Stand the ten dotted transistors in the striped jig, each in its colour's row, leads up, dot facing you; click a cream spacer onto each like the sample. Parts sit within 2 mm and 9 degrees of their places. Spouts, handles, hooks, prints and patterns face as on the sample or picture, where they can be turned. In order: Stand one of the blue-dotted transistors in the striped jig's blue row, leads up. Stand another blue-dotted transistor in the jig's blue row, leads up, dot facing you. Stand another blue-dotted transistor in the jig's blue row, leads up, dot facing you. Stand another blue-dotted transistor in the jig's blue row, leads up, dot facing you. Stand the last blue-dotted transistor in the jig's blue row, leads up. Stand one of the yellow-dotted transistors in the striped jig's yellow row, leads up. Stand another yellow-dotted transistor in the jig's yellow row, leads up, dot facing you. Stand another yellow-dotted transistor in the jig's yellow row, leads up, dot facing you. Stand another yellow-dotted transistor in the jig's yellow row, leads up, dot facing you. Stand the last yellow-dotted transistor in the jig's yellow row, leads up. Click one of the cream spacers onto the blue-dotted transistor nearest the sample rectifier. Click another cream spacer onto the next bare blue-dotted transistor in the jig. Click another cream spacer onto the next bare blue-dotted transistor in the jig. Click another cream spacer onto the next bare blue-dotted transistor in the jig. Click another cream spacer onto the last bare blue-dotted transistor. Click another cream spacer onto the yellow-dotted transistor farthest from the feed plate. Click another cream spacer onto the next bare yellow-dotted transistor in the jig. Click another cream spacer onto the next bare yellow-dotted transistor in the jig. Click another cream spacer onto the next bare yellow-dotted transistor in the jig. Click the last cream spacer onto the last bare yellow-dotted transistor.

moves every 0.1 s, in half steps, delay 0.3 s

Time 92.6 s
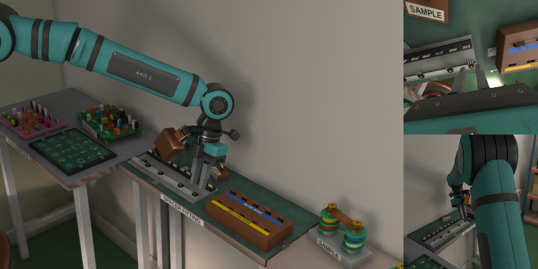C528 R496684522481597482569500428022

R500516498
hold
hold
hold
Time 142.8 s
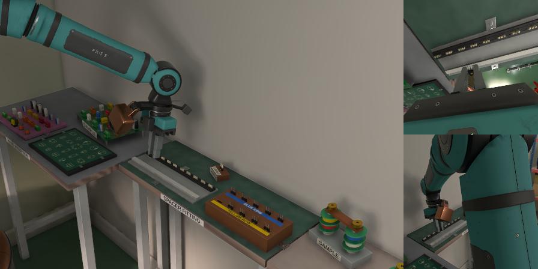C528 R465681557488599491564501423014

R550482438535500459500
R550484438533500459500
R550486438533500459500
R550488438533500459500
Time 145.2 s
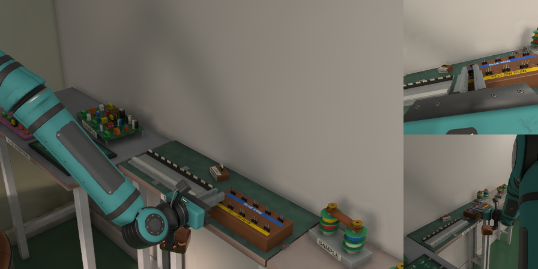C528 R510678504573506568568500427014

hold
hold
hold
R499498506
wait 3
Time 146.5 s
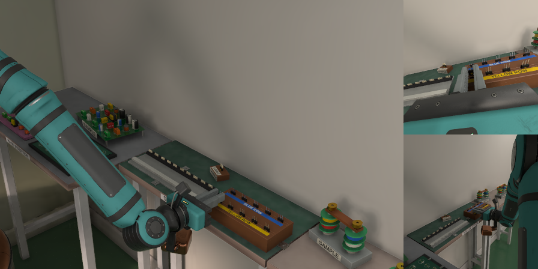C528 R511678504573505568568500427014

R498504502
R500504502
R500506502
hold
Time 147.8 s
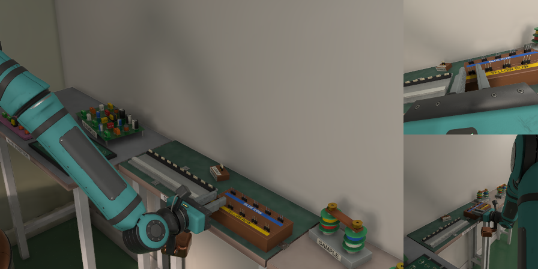C528 R511681504573506568568500427022

R481482485496500503500
R476478480492500510500
R477474484483500517500
R478470492476500527500
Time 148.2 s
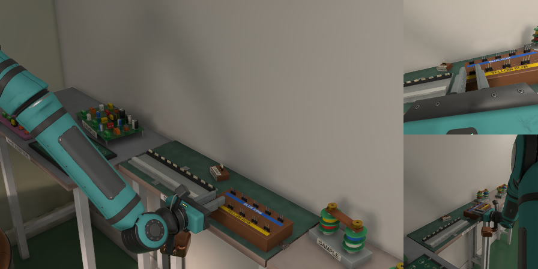C528 R510680504573506568568500427022

R485470507469500532500
R490476522468500534500
R494484534466500535500
R497490539466500535500
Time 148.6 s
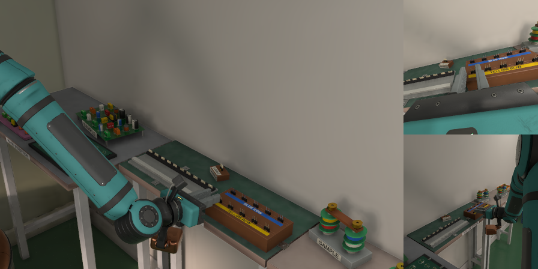C528 R506676501571519567569500427022

R497494541466500535500
R497494541466500535500
R498494543466500535500
R498496543466500535500
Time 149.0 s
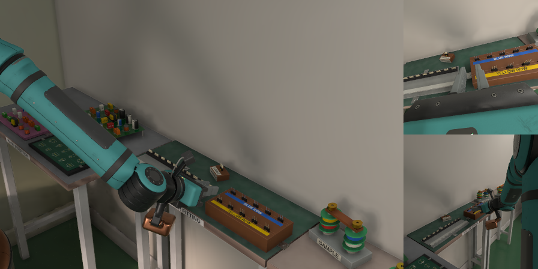C528 R505674506565545562569500427022

R500496543466500535500
R498496543466500535500
R497498541466500535500
R497498541466500535500
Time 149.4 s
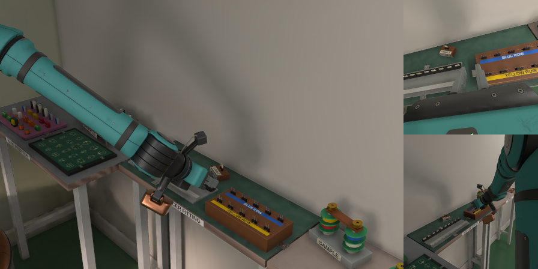C528 R505674513554567551569500428022

R497500541464500535500
R497502541464502535500
R499508539466502535500
R498516535466500535500
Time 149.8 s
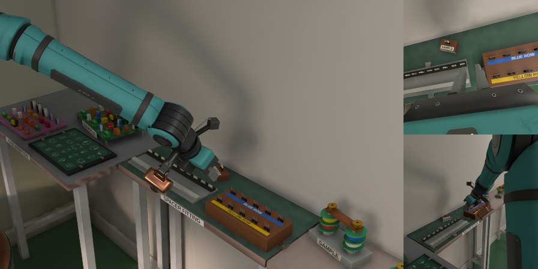C528 R505674520539584537569500428022

R499524529466500537500
R498530525466500537500
R499532518467500532500
R498530511473500527500
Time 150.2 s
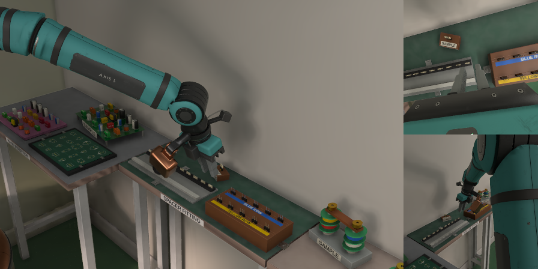C528 R505676526521596520569500428022

R497522505479500520500
hold
hold
R498498500
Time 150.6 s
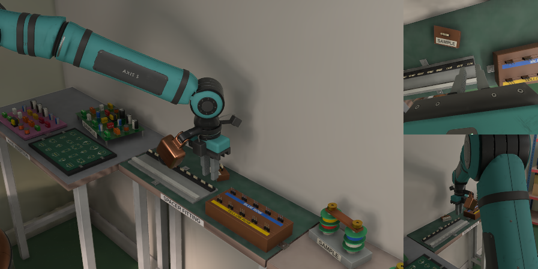C528 R505681529504600503569500428022

hold
hold
hold
hold
R499498496
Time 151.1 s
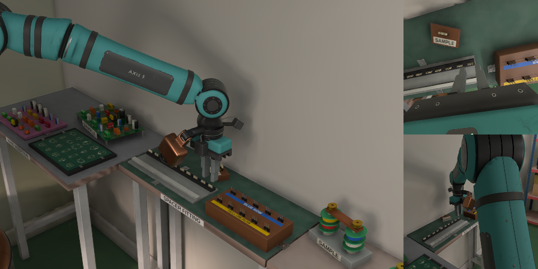C528 R505682529500600499569499428022

hold
hold
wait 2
R498510500
R496524501
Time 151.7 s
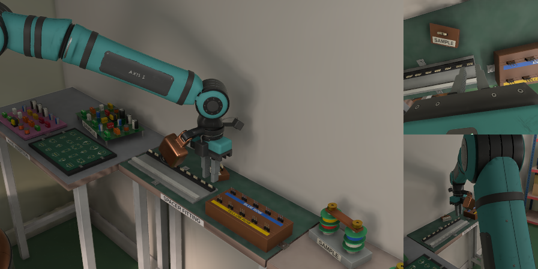C528 R505682529500600500569499428022

R496532501500500502500
R498532498
R498524498
R498516498
hold
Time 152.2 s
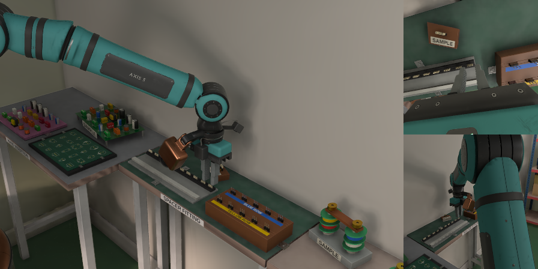C528 R505685529500600500569500428022

hold
hold
R500498500500500500486
hold
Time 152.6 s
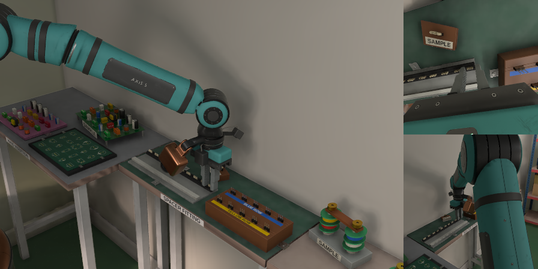C528 R505689529499600500569500428022

hold
hold
hold
hold
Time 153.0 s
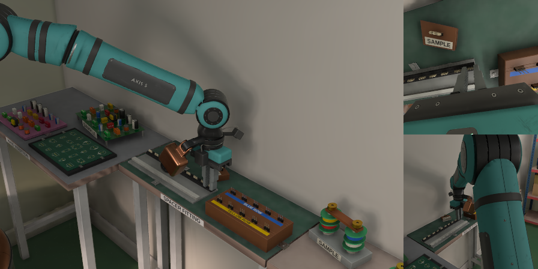C528 R505689529499600500569500428014

R498486500
R500472498
R501448496
R508428488
R525420469
R545424447
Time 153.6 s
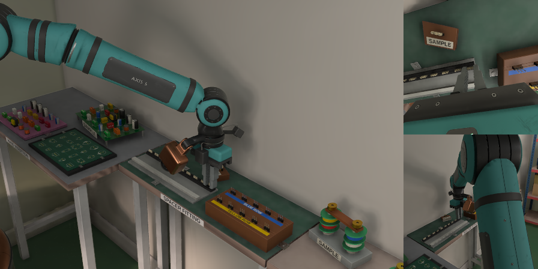C528 R505687529499600500569500428014

R564448425500502500500
R577470411
R583486401
R585494399
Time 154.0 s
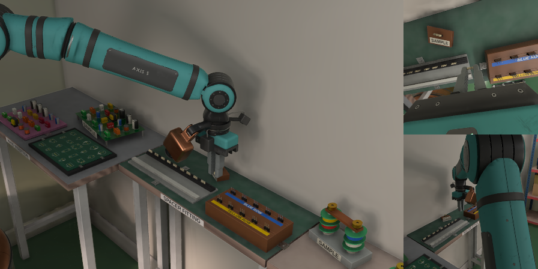C528 R509676524499600500569500428014

R587498397
R587498397
R587498397
R585500399
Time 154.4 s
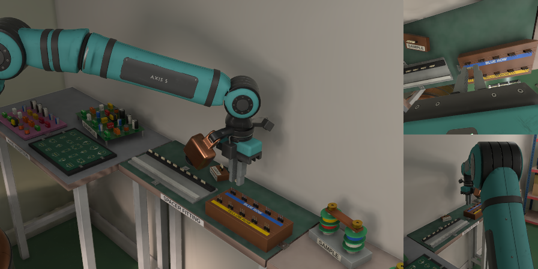C528 R523673509499600500569501427014

R575504411
R564508425
R543512447
R528512466
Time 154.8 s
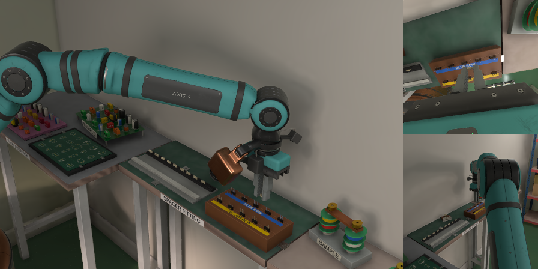C528 R537673492499600500569501427014

R515510481
hold
R502500498
hold
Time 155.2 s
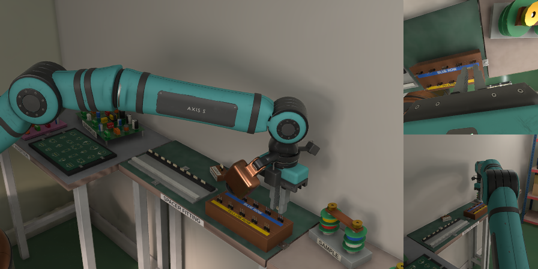C528 R544676484499600500568500427014

hold
hold
hold
R496496503
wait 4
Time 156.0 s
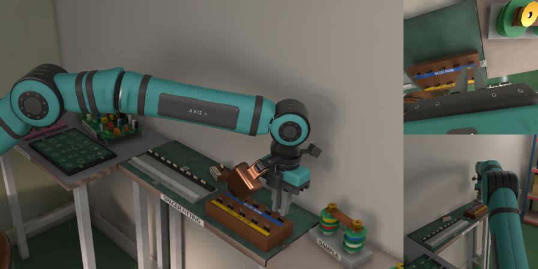C528 R545676483499600500568500427014

R500500502
R500504502
R502508502498502500500
R500508502
R500506500
R496504499
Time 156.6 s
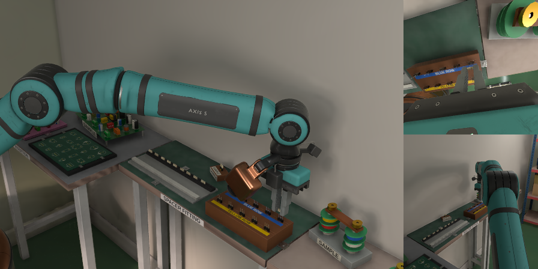C528 R545676483499600500568500427014

R495504497
R496504499
R500504502
R501506504
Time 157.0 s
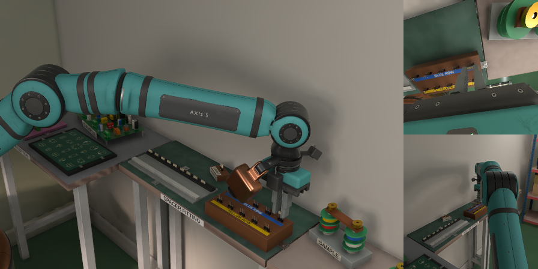C528 R545678484499600499568500427014

R501508504
R500510502
R500512502
R500512500
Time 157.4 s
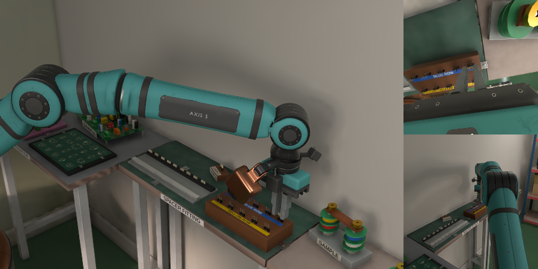C528 R545679484499600499568500427014

R498510500
R498510500
hold
hold
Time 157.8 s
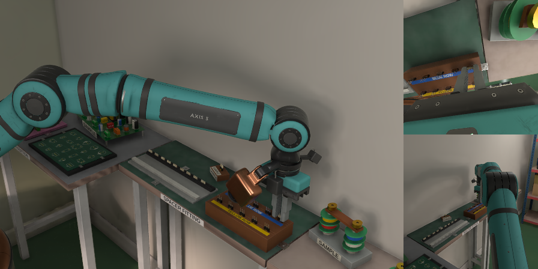C528 R546681484499600499568500426014

R498502500498500502500
R498494500497500505500
R498496500
R498500500
hold
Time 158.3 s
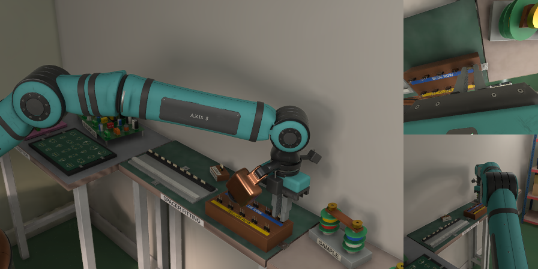C528 R546681484499600499568500426014

hold
hold
R498496500
hold
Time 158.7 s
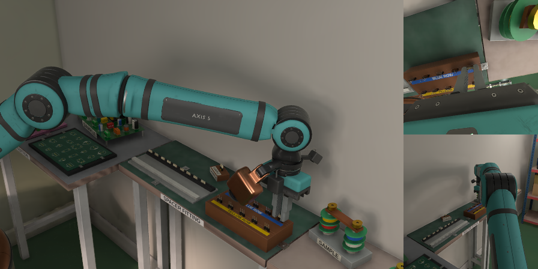C528 R546681484498600497568500426014

hold
hold
R498498500500500500510
R498498500500500500508
hold
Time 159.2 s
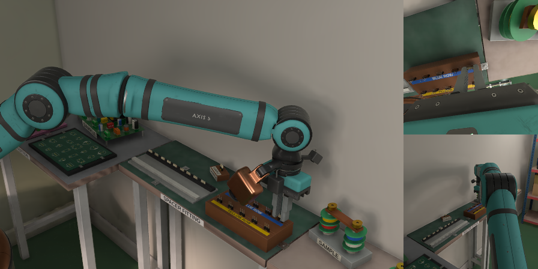C528 R546681484497600497568500427014

R498496500
R498492500
R498484500
R494470503
R489448508
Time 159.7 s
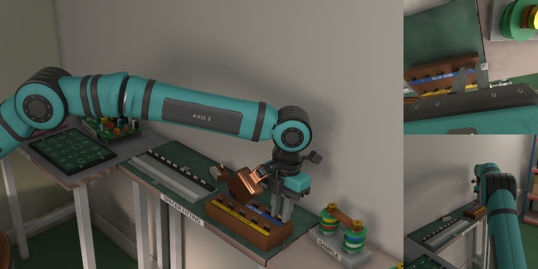C528 R546681484497600497568500426022

R476440525
R455450551
R433470575
R419484592500500498500
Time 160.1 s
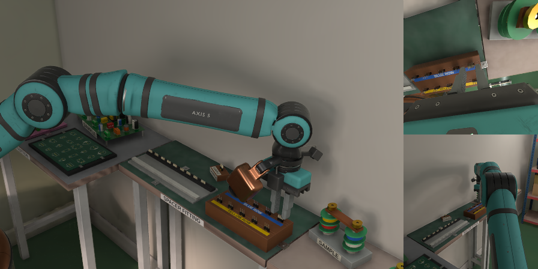C528 R545677484497600497568500426022

R412492598502500498500
R410496598
R409498600
R409498600
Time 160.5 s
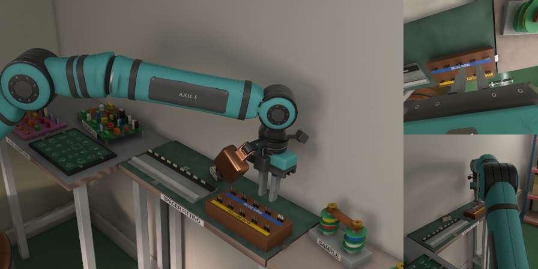C528 R537671494498600497568500426022

R409498600
R410496598502500500500
R410502598
R414514595
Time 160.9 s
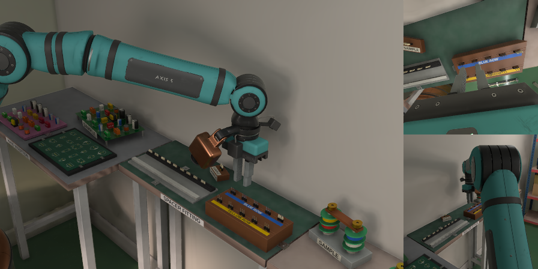C528 R523671510499600498568499426022

R420530586502498500500
R439546566
R457554544
R476548525502500500500
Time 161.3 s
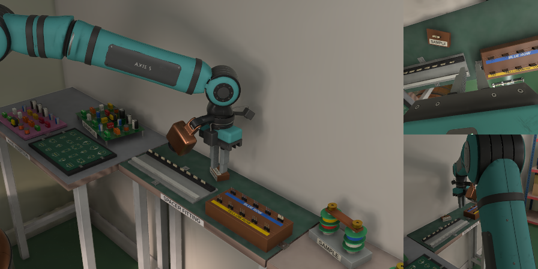C528 R509672525499600498568500426022

R486536513
hold
hold
hold
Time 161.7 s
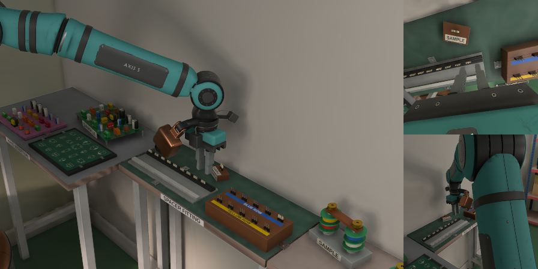C528 R501680534499600499568500427022

hold
hold
hold
hold
hold
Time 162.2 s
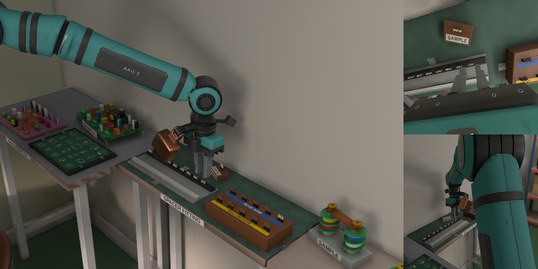C528 R500683535499600499568500427022

hold
R497510496500500498500
R497524494
R497532494502498498500
R497530496
R498522498
R498514500
hold
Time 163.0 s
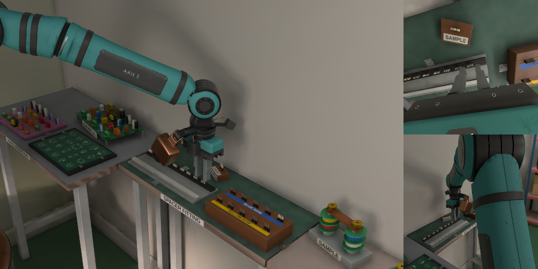C528 R500686534500600500568500427022

hold
hold
R498498498500500500486
hold
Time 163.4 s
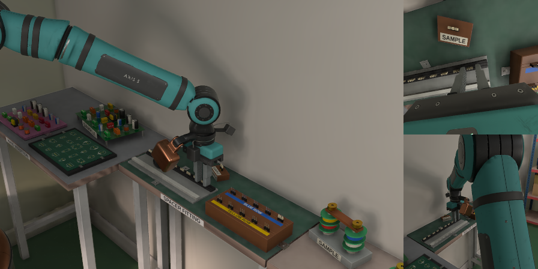C528 R500689534500600500569500427022

hold
hold
hold
hold
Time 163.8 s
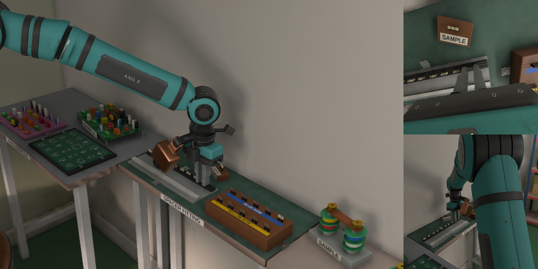C528 R500689534500600500569500427014

R498486500
R500472498
R503448493
R511430484
R528422464
R547426445
R564446427
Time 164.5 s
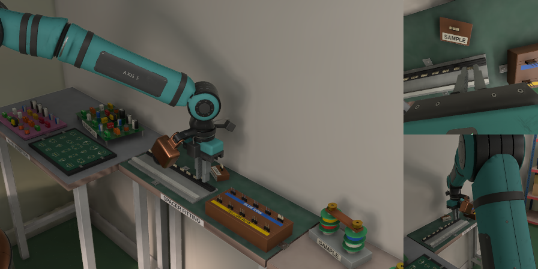C528 R500685534500600500569500427014

R574468415
R579484408
R580492404500502498500
R580496404
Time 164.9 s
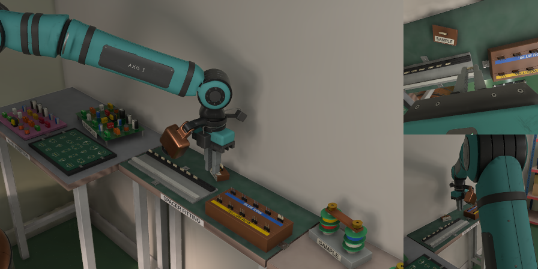C528 R508674525500600500569500427014

R580496404
R580498406
R580498406
R572502416
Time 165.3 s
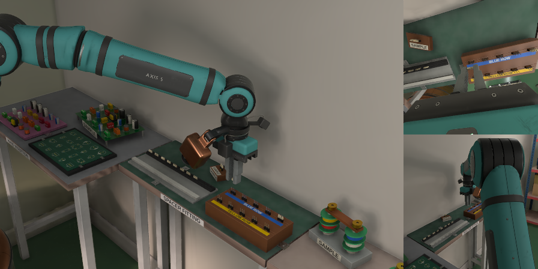C528 R521673510500600500568500427014

R562508426
R543512447
R528514464
R515508481
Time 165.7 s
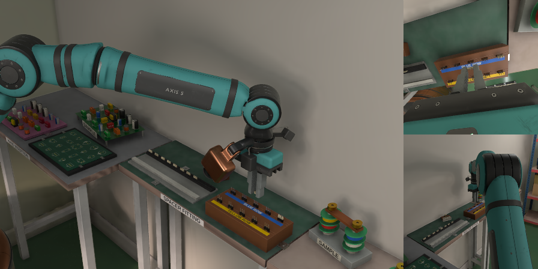C528 R533674496500600500568500427014

hold
hold
hold
hold
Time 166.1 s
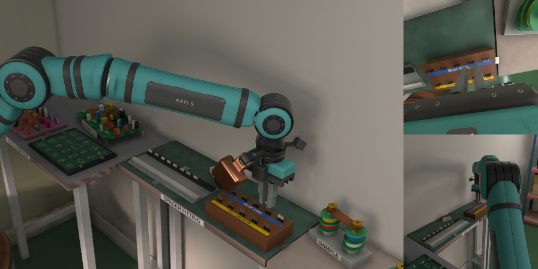C528 R538676490501600500568500427014

hold
R498498502
hold
R499496504
R498496502
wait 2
R498498500
R498502500
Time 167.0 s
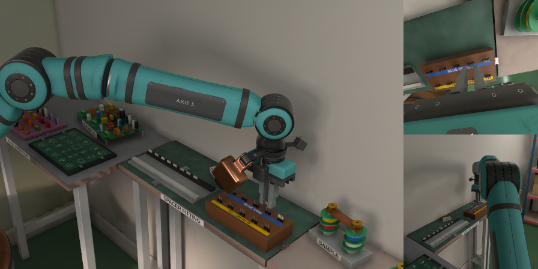C528 R539676490501600500568500427014

R498506502
R498510502
R498510502
R498508500
R498504498
R495502497
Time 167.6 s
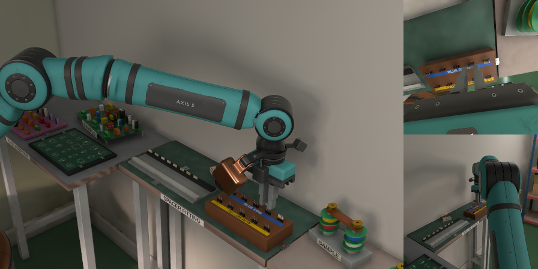C528 R539677491501600500568500427014

R498502498
R500504502
R501506504
R501510504
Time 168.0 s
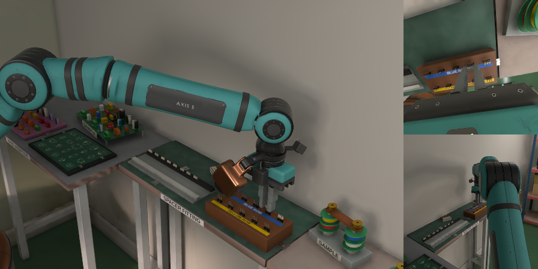C528 R538679490501600500568500427014

R500512502
R500512502
R500512500
R498510500
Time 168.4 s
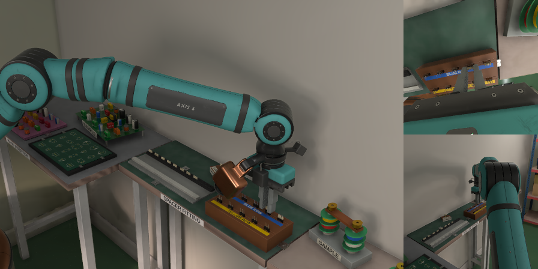C528 R539680491501600500568500427014

hold
hold
R498500500499500504500
R498494500497500505500
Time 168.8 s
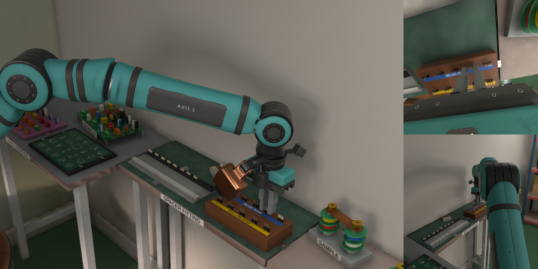C528 R539681491501600500568499427014

R498496500497500505500
R498500500
hold
hold
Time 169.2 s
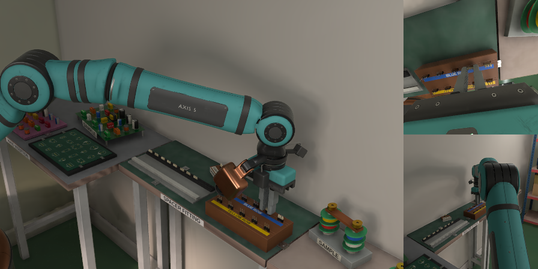C528 R539681491499600499568500427014

hold
R498500500500500500510
R498500500500500500508
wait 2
R498490498
